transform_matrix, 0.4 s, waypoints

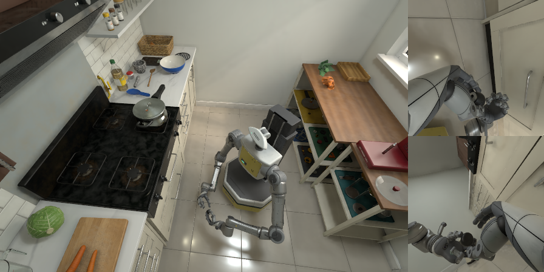R 549 5 298, 18 98 0, 79 -14 59, 56, tips 13 15 134, 25 87 135, 7 87 135, -11 43 71. L 563 60 297, -17 -98 0, -49 9 87, 30, tips 15 -26 134, 26 -71 135, 7 -73 135, -11 -46 60. Base. Camera 865 480 1935, -35 -54 -77, -83 56 -1
right matrix: -0.583 0.793 0.178 0.549 0.104 -0.144 0.984 0.005 0.806 0.592 0.002 0.298; gripper: 0.056; thumb: 0.013 0.015 0.134; index: 0.025 0.087 0.135; middle: 0.007 0.087 0.135; ring: -0.011 0.043 0.071
left matrix: 0.853 -0.491 -0.175 0.563 -0.149 0.092 -0.985 0.060 0.499 0.866 0.005 0.297; gripper: 0.030; thumb: 0.015 -0.026 0.134; index: 0.026 -0.071 0.135; middle: 0.007 -0.073 0.135; ring: -0.011 -0.046 0.060
base: 0.000 0.000 0.000

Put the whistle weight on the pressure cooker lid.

right matrix: -0.583 0.793 0.178 0.551 0.104 -0.144 0.984 0.012 0.806 0.592 0.002 0.298; gripper: 0.053; thumb: 0.013 0.016 0.134; index: 0.025 0.086 0.135; middle: 0.007 0.086 0.135; ring: -0.011 0.044 0.071
left matrix: 0.853 -0.491 -0.175 0.563 -0.150 0.091 -0.985 0.060 0.499 0.866 0.004 0.297; gripper: 0.015; thumb: 0.016 -0.037 0.132; index: 0.025 -0.065 0.134; middle: 0.007 -0.067 0.133
